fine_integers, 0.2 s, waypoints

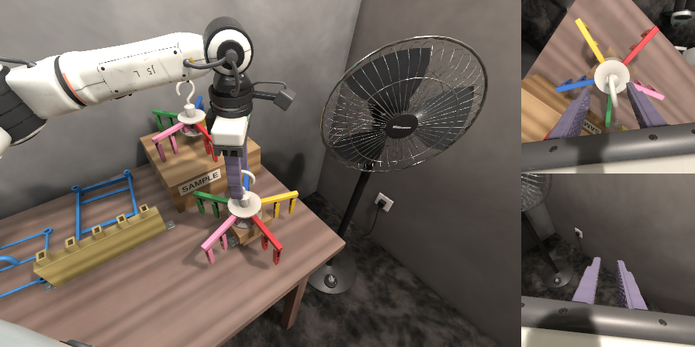R 450 -564 216, 76 -7 -64, -9 -100 0, 28. L 471 177 187, 1 0 -100, -97 -23 -1, 64. Base. Head 18 44. Camera 148 25 547, 68 22 -69, 31 -95 0
44953,-56388,21565,28151,-1231,13082,2770,47068,17717,18719,-24584,19475,-46,6414,0,0,0,3158,7670

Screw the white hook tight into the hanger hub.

44968,-56328,21602,28147,-1222,13080,2770,46367,16647,17819,-24568,19516,-39,6414,3,-2,-1,3133,7674
